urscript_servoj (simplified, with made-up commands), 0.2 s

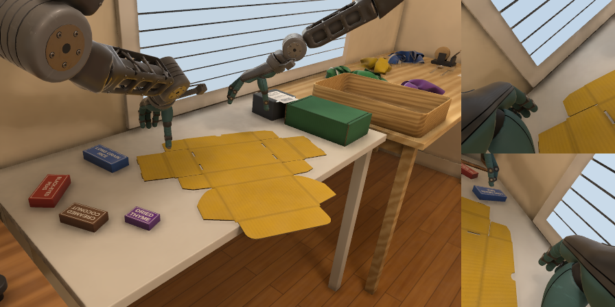R joints -46 47 -14 115 21 -15 4, 239 -259 854, 7 7 -99, 86 50 10, 96, tips 15 -12 123, 21 106 124, 4 106 125, -13 107 122. L joints 3 42 -73 111 -29 -50 75, 273 78 847, 9 -6 -99, -93 35 -10, 96, tips 15 12 123, 21 -106 124, 4 -106 125, -13 -107 122. Torso joints 636. Base. Camera -450 680 1271, 56 -69 -46, -77 -64 4
right: servoj([-0.7959, 0.8190, -0.2388, 2.0079, 0.3650, -0.2583, 0.0782])
right: rq_move(0)
right: set_thumb([0.015, -0.012, 0.123])
right: set_index([0.021, 0.106, 0.124])
right: set_middle([0.004, 0.106, 0.125])
right: set_ring([-0.013, 0.107, 0.122])
left: servoj([0.0450, 0.7410, -1.2799, 1.9426, -0.5042, -0.8708, 1.3096])
left: rq_move(0)
left: set_thumb([0.015, 0.012, 0.123])
left: set_index([0.021, -0.106, 0.124])
left: set_middle([0.004, -0.106, 0.125])
left: set_ring([-0.013, -0.107, 0.122])
set_torso([0.636])
set_base([0.000, 0.000, 0.0000])

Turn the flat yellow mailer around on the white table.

right: servoj([-0.7038, 0.9998, -0.4200, 1.9102, 0.4403, -0.0669, 0.0408])
right: rq_move(1)
right: set_index([0.021, 0.106, 0.125])
left: servoj([0.0647, 0.7545, -1.3237, 1.8649, -0.5886, -0.7293, 1.3443])
left: rq_move(1)
left: set_index([0.021, -0.106, 0.125])
set_base([0.000, 0.000, 0.0002])
